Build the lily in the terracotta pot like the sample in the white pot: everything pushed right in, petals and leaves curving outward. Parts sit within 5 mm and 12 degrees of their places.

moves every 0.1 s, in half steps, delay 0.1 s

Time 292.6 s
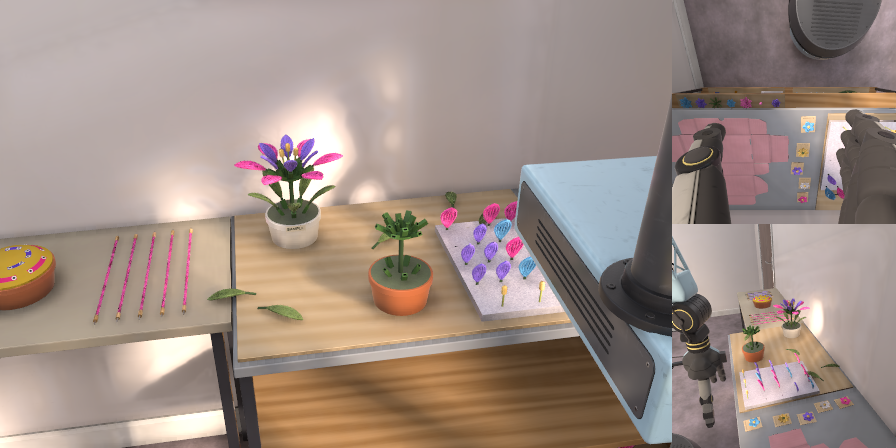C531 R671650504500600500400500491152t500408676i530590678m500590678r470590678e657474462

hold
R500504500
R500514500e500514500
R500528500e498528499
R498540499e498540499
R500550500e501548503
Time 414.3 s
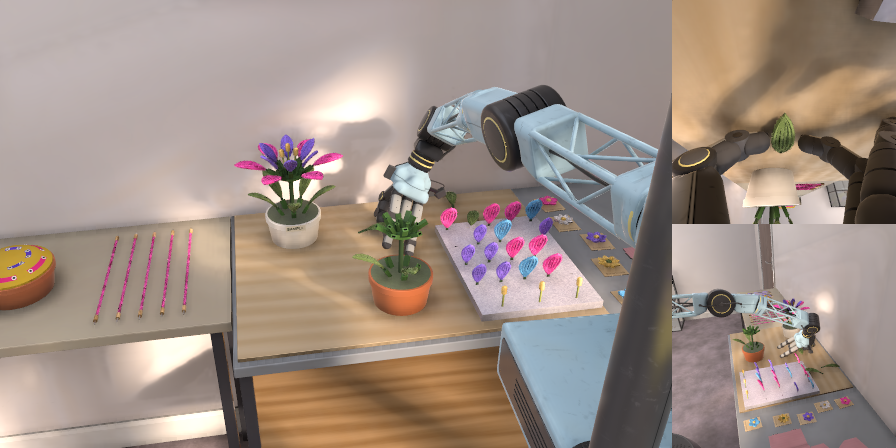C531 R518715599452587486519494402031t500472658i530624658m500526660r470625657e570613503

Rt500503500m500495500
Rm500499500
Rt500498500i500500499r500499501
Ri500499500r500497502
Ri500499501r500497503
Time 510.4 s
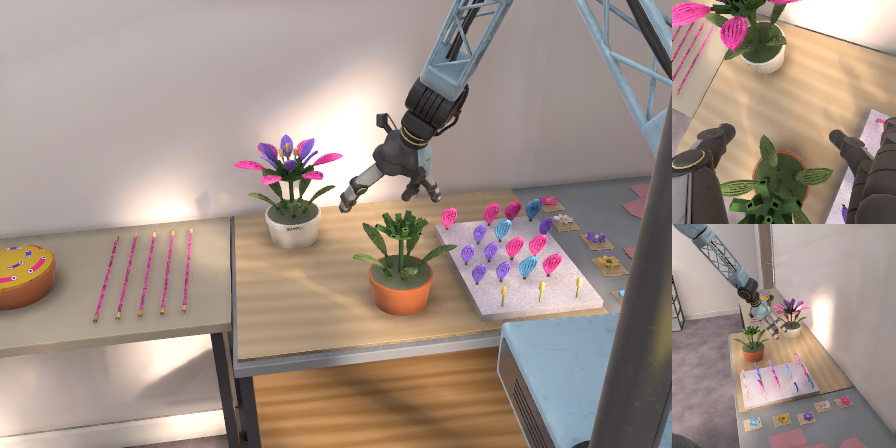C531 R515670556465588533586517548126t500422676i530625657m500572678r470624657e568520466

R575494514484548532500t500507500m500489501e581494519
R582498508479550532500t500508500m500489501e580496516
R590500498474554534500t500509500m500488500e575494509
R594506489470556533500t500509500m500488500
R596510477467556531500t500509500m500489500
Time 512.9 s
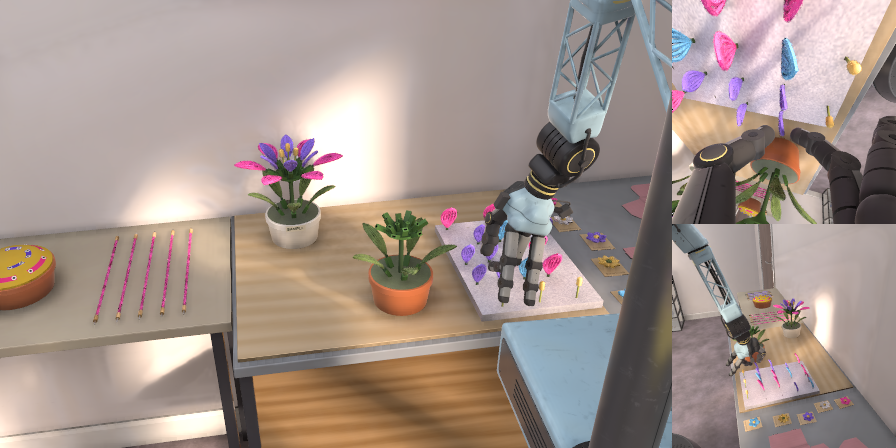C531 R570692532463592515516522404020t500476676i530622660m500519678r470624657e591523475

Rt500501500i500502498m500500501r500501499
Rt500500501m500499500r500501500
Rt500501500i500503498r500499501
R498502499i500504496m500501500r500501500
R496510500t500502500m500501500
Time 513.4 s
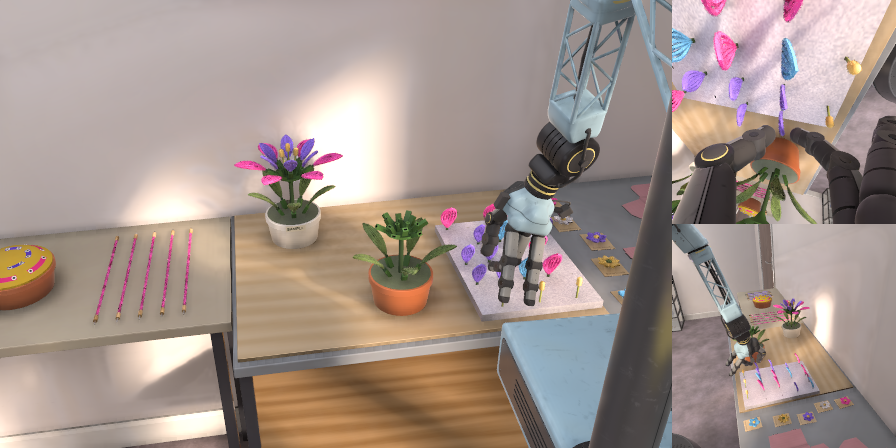C531 R570692532463592515516522404018t500476676i530621660m500518678r470624657e591523475

R492520503t500502500
R489528506
R485532509
R484532511e490528522
R487528510
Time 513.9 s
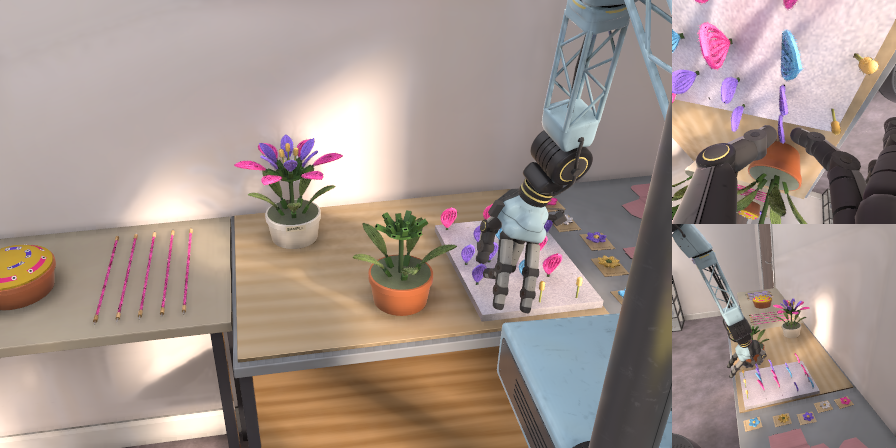C531 R567698533463592515516522404017t500478676i530625657m500519678r470625657e591528479

R490520507
R496512505
hold
hold
hold
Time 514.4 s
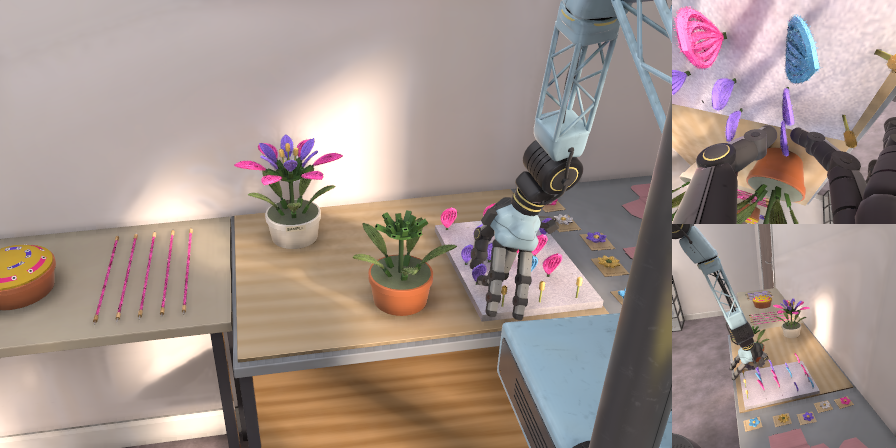C531 R565703534463592515516522404017t500478676i530625657m500519678r470625657e590532482

Rm500499500
Rt500504500m500495500
hold
Rt500504500m500495500
Rt500504500m500495500
Rt500504500m500495500
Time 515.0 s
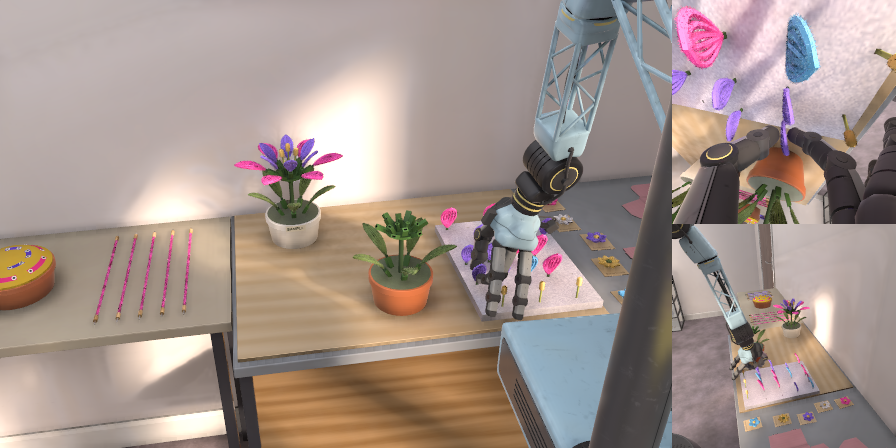C531 R565702534463592515516522404009t500482676i530625657m500514678r470625657e590532482

Rt500504500m500495500
Rt500501501m500495500
Rt500499500i500498502m500498499r500498502
Ri500497503r500497503
Rt500500499
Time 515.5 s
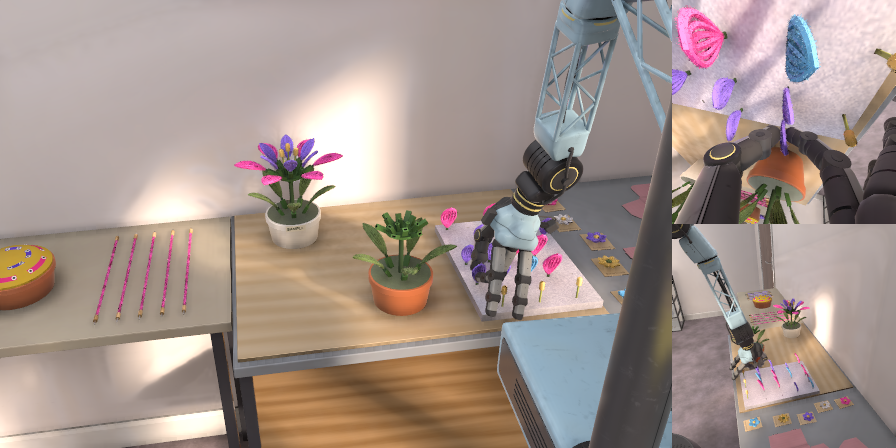C531 R565702534463592515516522404003t500483676i530624657m500510679r470624657e590532482

Rt500501499i500497502m500500499r500497502
Ri500498502
Rm500499500r500499501
R500492500t500501500
R500484500i500500499
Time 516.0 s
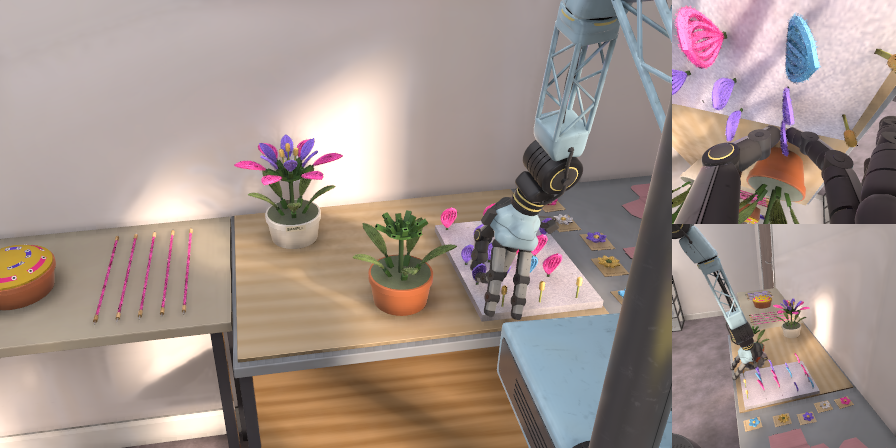C531 R565702534463592515516522404004t500483675i530621660m500511678r470621660e590532482

R500468500i500501499
R500456500r500501499
R502442501i500499500
R500434500
R500442500m500498499r500499500
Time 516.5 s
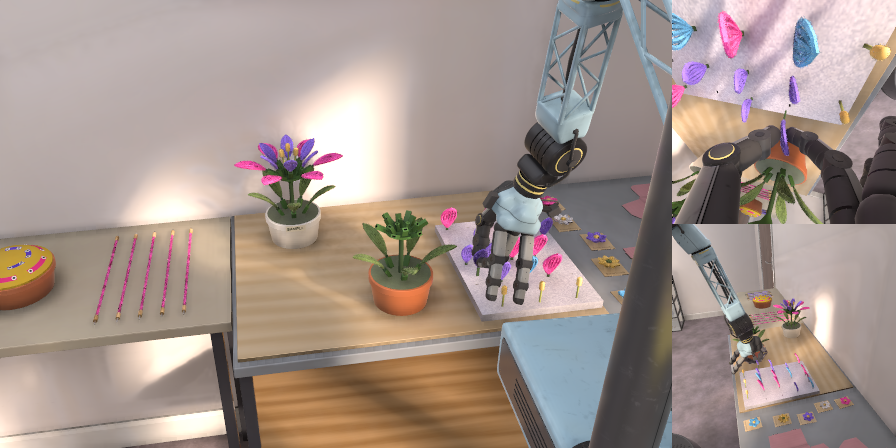C531 R565691535463592515516522404004t500484676i530621660m500511679r470622660e588525476

R500458500t500501500
R500478500i500501500r500499501
hold
hold
Rr500499501
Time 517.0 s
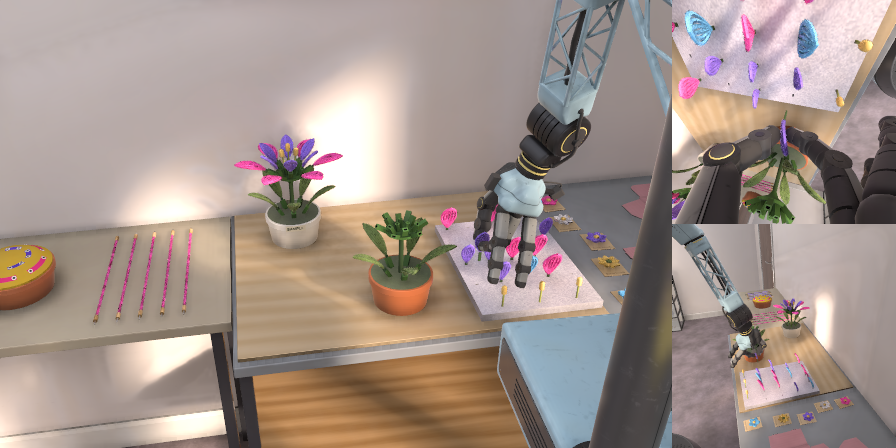C531 R565684534463592515516522404003t500484676i530621660m500510678r470621660e586518470

R500498500
R498480499500496500500
R496458498502490501500
R492430494505476504500
R487408490508462508500
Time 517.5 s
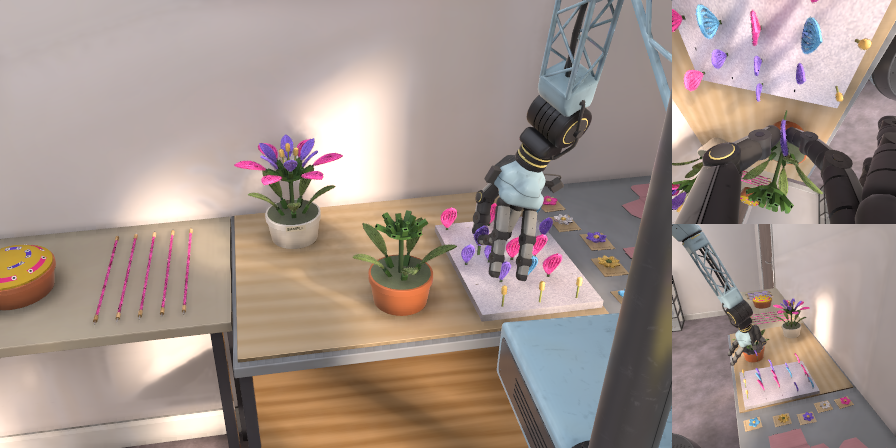C531 R564678534462591514521523405003t500484676i530620661m500510678r470620661e585516468

R476400485509450510500
R466402478512442512500
R457416474515436515500
R451428472518432519500
R446448474523432523500
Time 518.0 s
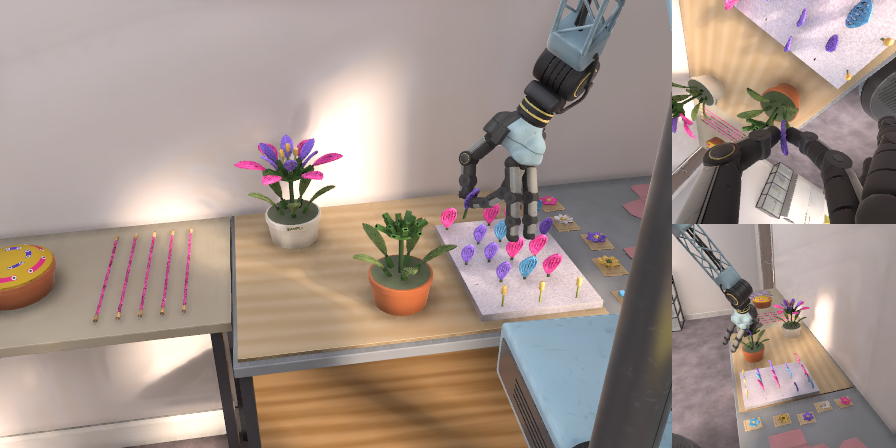C531 R557656529451587504556534424003t500484676i530620661m500510678r470620661e590505455

R441468476524434526500
R444498484522444525500
R448524494517458521500
R462536501510476513500
R477532503e491524529
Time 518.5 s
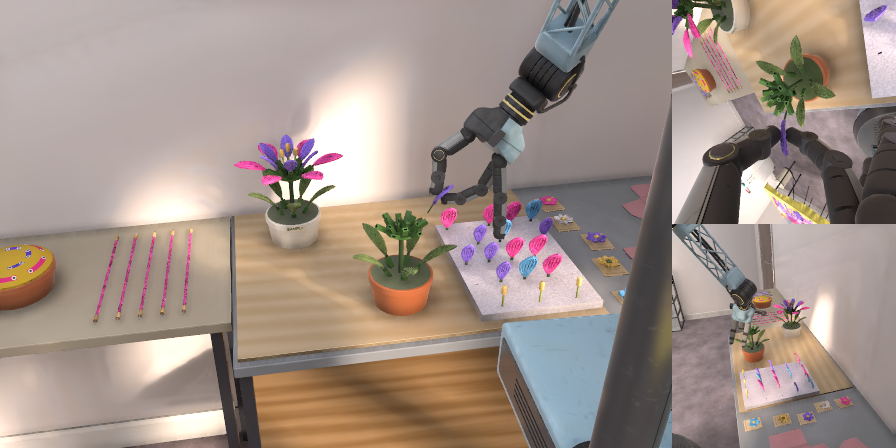C531 R542651524437577489576559472003t500484676i530620661m500510678r470620661e596507459

R488518501
hold
hold
hold
hold
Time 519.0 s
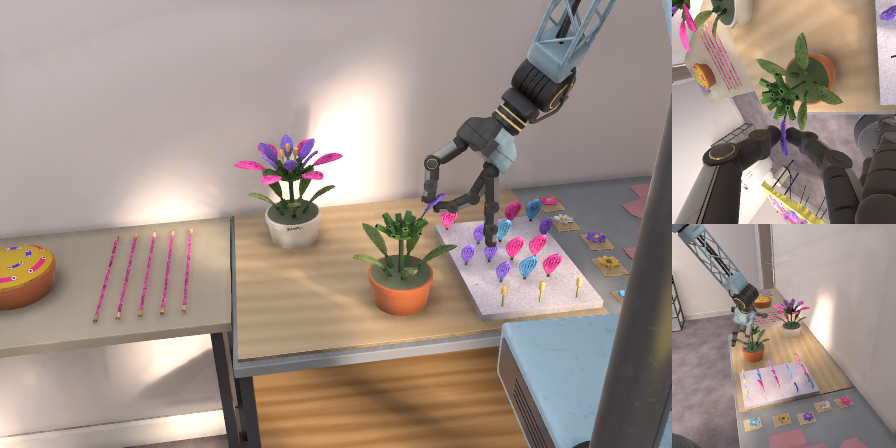C531 R540655524436576488576560473003t500484676i530620661m500510678r470620661e594511463

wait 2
R499504502
R497508503
R495510502
R495508502
R495506502
